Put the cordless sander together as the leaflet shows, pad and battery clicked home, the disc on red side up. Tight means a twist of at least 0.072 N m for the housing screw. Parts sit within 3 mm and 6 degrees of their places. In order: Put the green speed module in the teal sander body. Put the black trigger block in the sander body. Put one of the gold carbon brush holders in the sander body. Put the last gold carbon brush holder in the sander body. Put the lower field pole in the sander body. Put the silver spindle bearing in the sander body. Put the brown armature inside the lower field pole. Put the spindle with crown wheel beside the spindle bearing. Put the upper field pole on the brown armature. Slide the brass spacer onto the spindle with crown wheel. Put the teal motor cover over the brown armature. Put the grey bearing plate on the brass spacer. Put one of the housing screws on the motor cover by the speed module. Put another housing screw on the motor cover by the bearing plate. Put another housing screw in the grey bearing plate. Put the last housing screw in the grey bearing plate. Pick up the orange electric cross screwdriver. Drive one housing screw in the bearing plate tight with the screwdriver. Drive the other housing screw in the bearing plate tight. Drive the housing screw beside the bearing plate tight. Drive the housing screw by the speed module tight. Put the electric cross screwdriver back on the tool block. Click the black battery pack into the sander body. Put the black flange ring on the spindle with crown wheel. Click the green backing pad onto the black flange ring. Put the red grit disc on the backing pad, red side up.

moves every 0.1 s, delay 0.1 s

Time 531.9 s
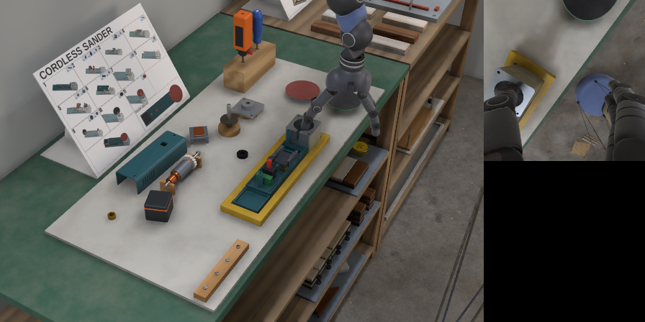C539 R563765621495600501600505500152t500408676i515591678m485590678e606626707

R500474499500500500500
R497475498
R482480494
R464486491
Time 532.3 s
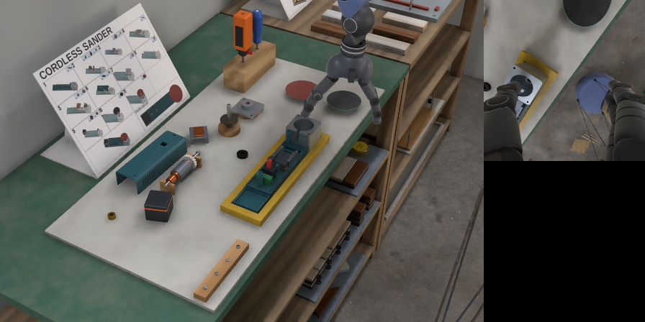C539 R562756621494600500600506500152t500408676i515591678m485590678e608623709

R453493489500500497500e461493483
R450497489500500494500e455494479
R460498490e464496481
R474496492
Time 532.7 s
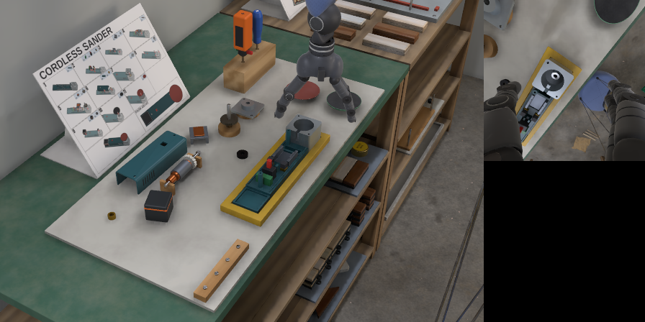C539 R541754617501600500600499500152t500408676i515591678m485590678e589620700

R490496496
hold
hold
hold
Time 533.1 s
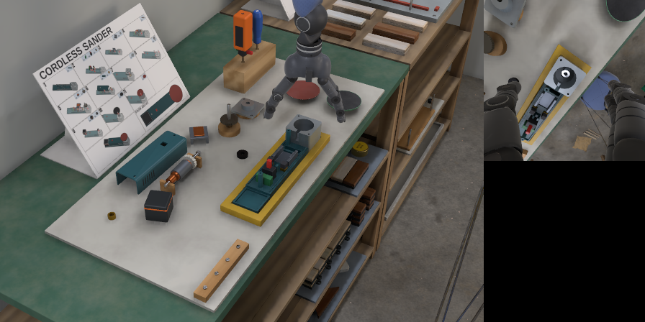C539 R539753616500600500600500500152t500408676i515591678m485590678e587619699

hold
hold
hold
R501499499
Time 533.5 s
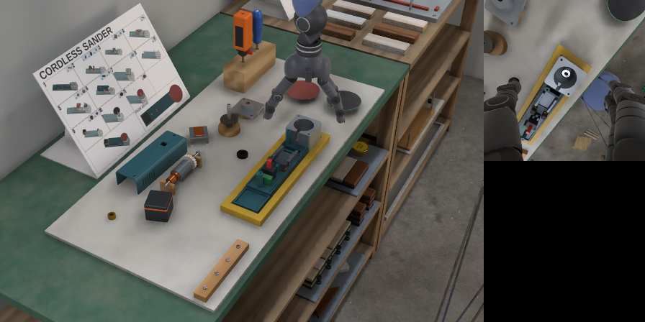C539 R538754616500600500600500500152t500408676i515591678m485590678e587619699

hold
hold
Rt500498498i500498499m500497500
R500499498t500509503i500485504m500484504
Rt500510503i500484504m500484504
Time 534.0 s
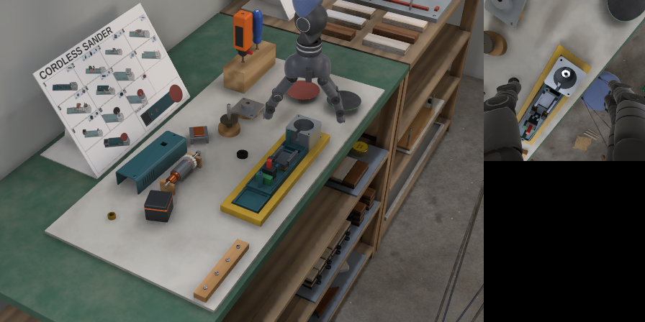C539 R538754616500600500600500500152t500408676i515588678m485588679e587619699

Rt500512504i500483504m500484504
Rt500508502i500487502m500487502
Rt500507501i500490500m500490500
Rt500507501i500491500m500492500
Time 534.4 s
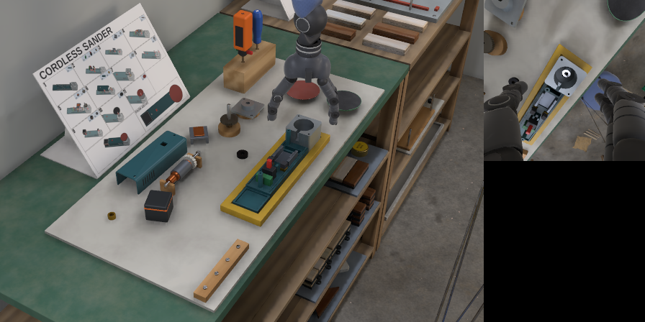C539 R538754616500600500600500500125t500421680i515569683m485568683e587619699

Rt500508500i500492499m500493499
Rt500508500i500492499m500492499
Rt500509499i500492498m500493498
Rt500510499i500492498m500493498
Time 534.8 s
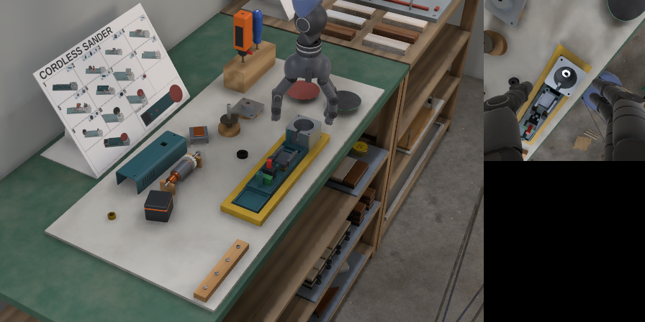C539 R538754616500600500600500500107t500430680i515559682m485560682e587619699

Rt500511499i500492498m500493498
Rt500513498i500493498m500492498
Rt500513497i500495498m500494498
R502498499
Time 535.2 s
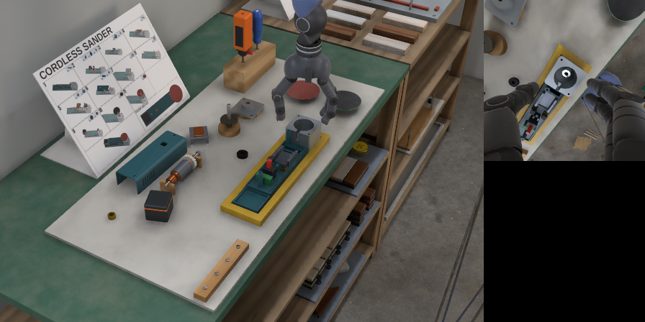C539 R538754616500600500600500500080t500446679i515548679m485549679e587619699

hold
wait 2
Rt500496500i500504500m500504500
Rt500487500i500513500m500513500
Rt500479500i500520500m500520500
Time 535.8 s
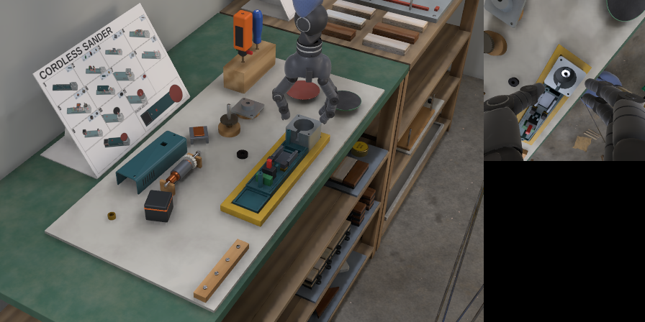C539 R539754616500600500600500500073t500452677i515547678m485547678e587619699

Rt500478500i500520500m500525500
Rt500474500i500524500m500522500
Rt500477500i500520501m500521500
Rt500486500m500513500
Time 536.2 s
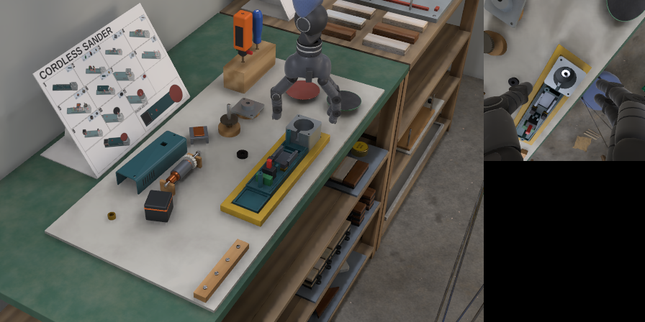C539 R539754616500600500600500500125t500425677i515571679m485574679e587619699

Rt500492499i500506500
Ri500506499m500505499
Rt500498500
Rt500499500i500504499
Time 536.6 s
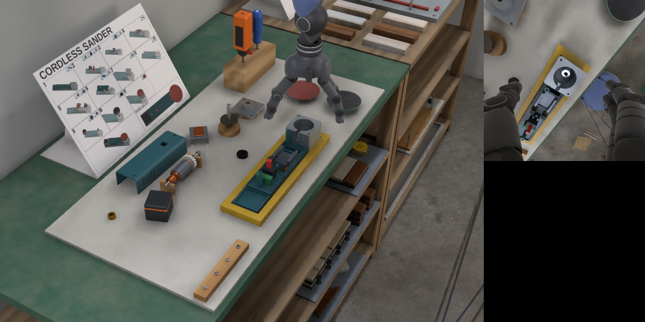C539 R539754616500600500600500500152t500409676i515588679m485588678e587619699

R502499499
R510501501
R520503503500500501500
R531506505500500502500
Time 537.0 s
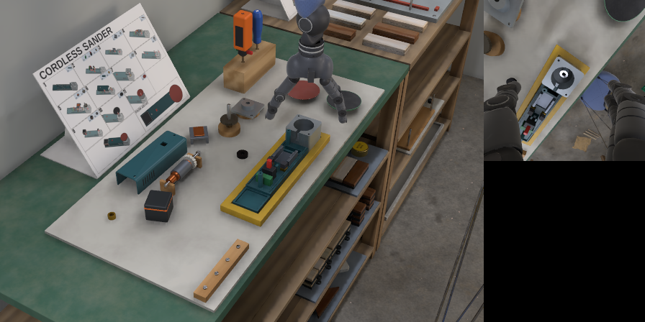C539 R542755617500600500600500500152t500408676i515590678m485590678e590620700

R538508507500500503500
R542509507500500503500e537507518
R541508507500500502500
R531506505500500502500
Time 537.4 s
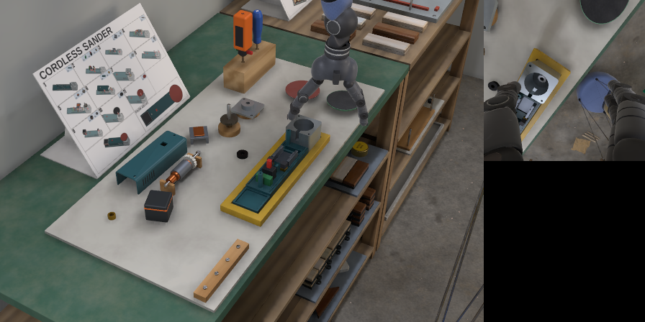C539 R556758620496600500600504500152t500408676i515590678m485590678e600623705

R521506503
R511512501
R504518500
R501518499
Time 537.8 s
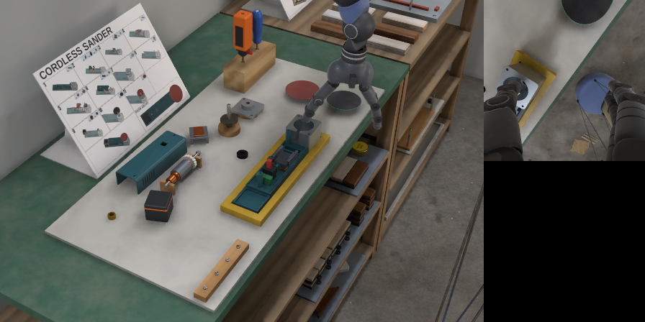C539 R563764621495600500600505500152t500408676i515590678m485590678e607627708

R501514499
R501509499
R501505499
R501503499
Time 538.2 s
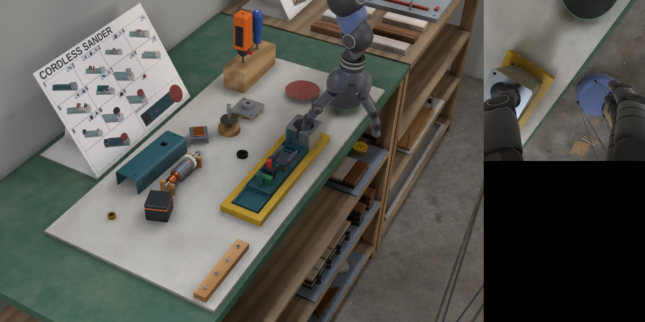C539 R563768621495600500600505500152t500408676i515590678m485590678e607629708

R501502499
R500501497e498498499
R498501496e495499497
R497501495t500502501
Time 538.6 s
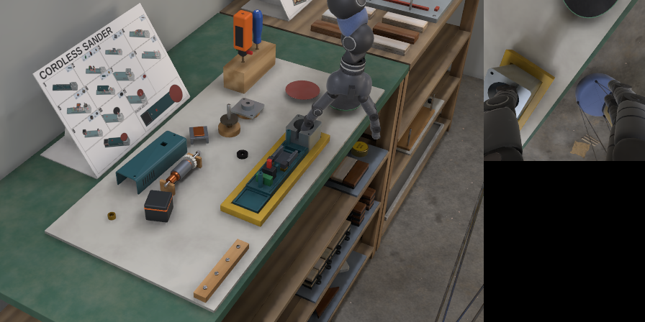C539 R563770621494600500600506500152t500407676i515590678m485590678e606630707

R498500495
R499500495
R498499495
R498499494
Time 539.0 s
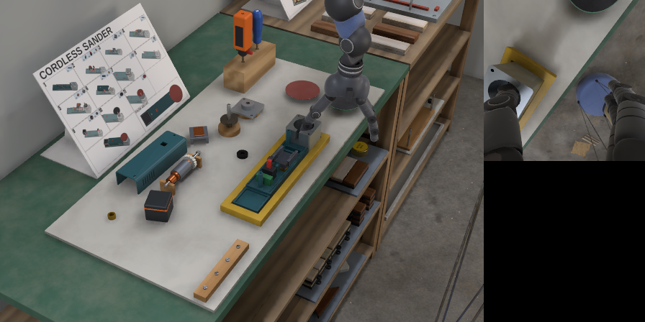C539 R562770619495600500600505500152t500409677i515590678m485590678e604630706

R497499494t500499500
R497499494
R498498495
R500495497
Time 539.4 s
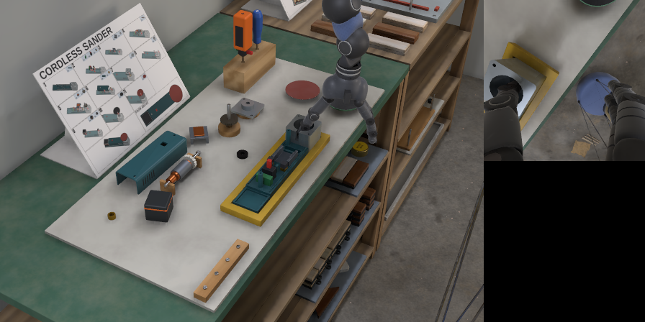C539 R561770617495600500600505500152t500408677i515590678m485590678e601631705

R501492500
R503494503
R505499504
R505505503
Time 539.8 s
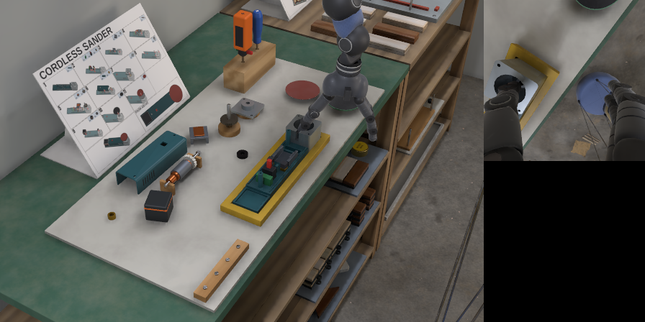C539 R561769619495600500600505500152t500408677i515590678m485590678e603630706

R502507500
hold
R500500499
Rt500501500
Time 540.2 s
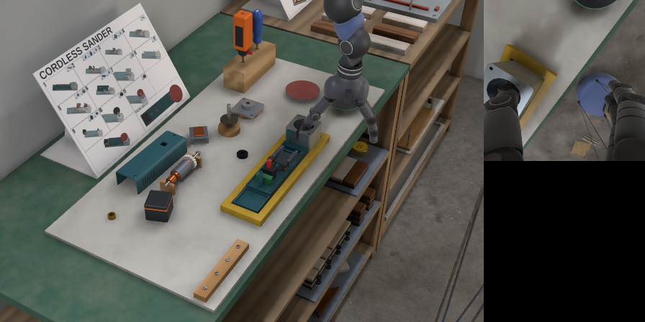C539 R562771619494600500600506500152t500407677i515590678m485590678e603631706

hold
hold
R501495498t500501500
R501490498
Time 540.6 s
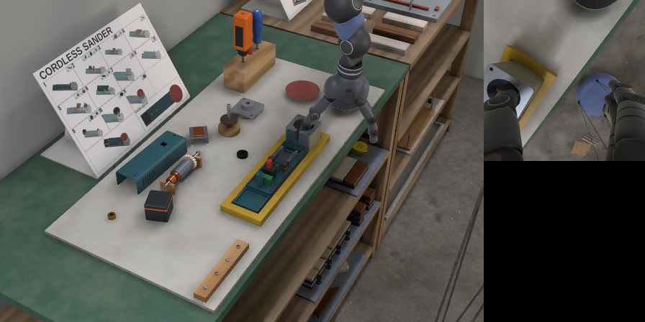C539 R562771619494600500600506500152t500408677i515590678m485590678e603631706

R500482498
R500476498e505487503
R501474498e504485502
R498475498
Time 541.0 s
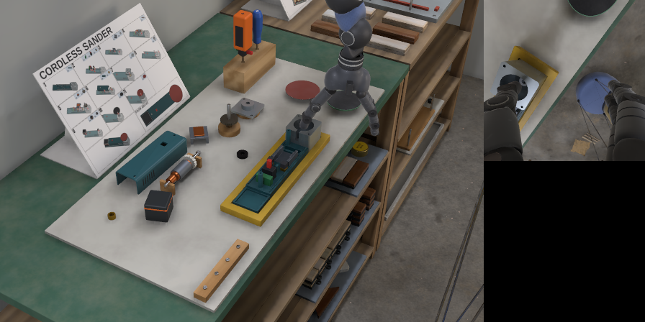C539 R562763619494600500600506500152t500409677i515590678m485590678e604628707

R484478497
R466482495
R455488494501500496500e465490485
R453492493500501494500e461490481
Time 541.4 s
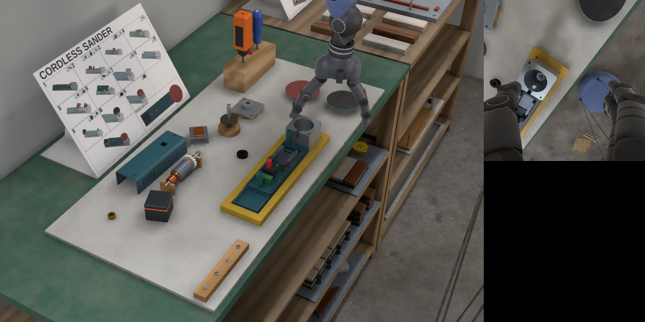C539 R553756618495600500600505500152t500409677i515590678m485590678e601623706

R462494493
R476495494500500499500
R490496497
hold
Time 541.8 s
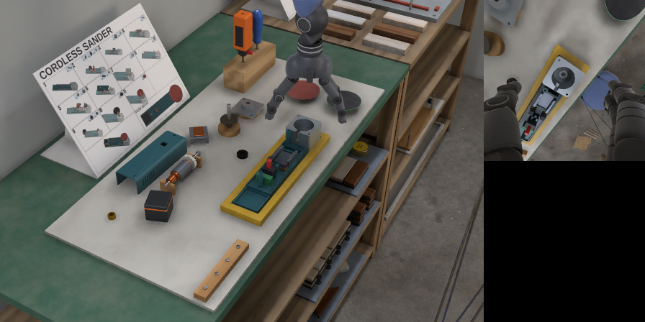C539 R539754616500600500600500499152t500408677i515590678m485590678e588620699

hold
hold
hold
hold
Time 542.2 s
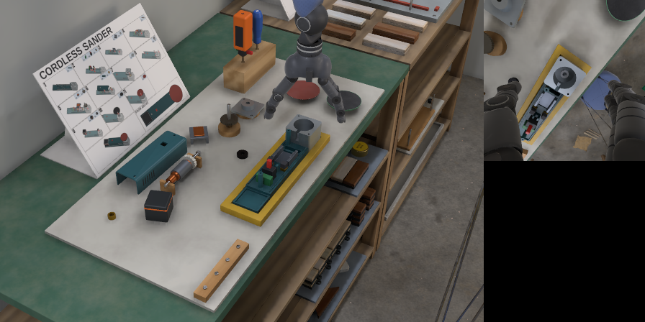C539 R539754616500600500600500500152t500408677i515590678m485590678e587619699

hold
hold
hold
Rt500498497i500495500m500495500
Rt500509503i500483505m500482505
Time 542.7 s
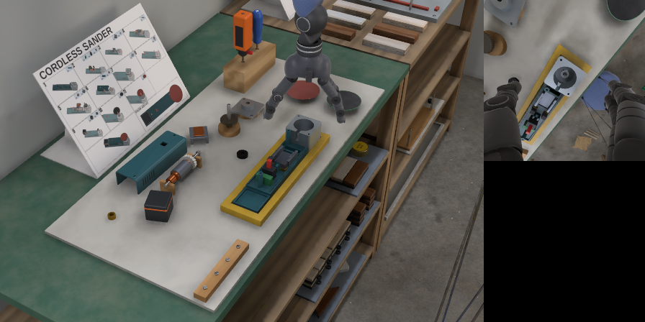C539 R539754616500600500600500500152t500408677i515590678m485590678e587619699

Rt500511504i500482505m500481505
Rt500514504i500483503m500482503
Ri500489501m500488501
Rt500506501i500491500m500491500
